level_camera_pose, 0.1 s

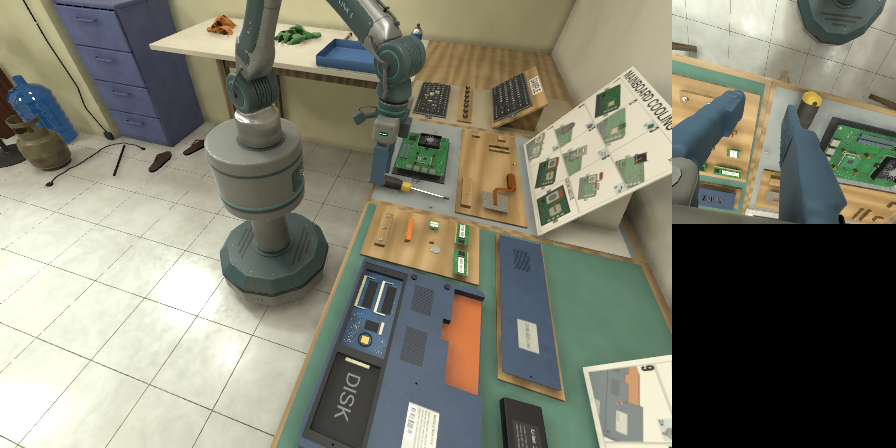R 124 454 633, 0 100 -1, 35 1 94, 48. Base. Camera 1360, 1 72 70, 100 -2 0
R531614408500600499535501594048 B500500500

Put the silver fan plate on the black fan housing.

R537619416501600499535501594048
